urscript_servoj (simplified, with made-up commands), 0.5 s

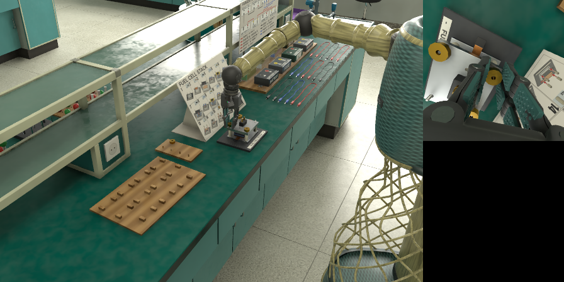R joints 87 51 77 101 85 75 155, 747 -273 923, 0 0 -100, 97 -26 0, 21. Torso joints 761. Base. Camera 674 1484 1934, 8 -84 -53, -100 -9 0
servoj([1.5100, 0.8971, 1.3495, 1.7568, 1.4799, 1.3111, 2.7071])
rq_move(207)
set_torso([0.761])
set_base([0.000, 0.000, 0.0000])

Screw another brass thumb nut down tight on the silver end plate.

servoj([1.5101, 0.8974, 1.3488, 1.7559, 1.4806, 1.3104, 2.7196])
rq_move(172)
set_base([0.000, 0.000, -0.0002])
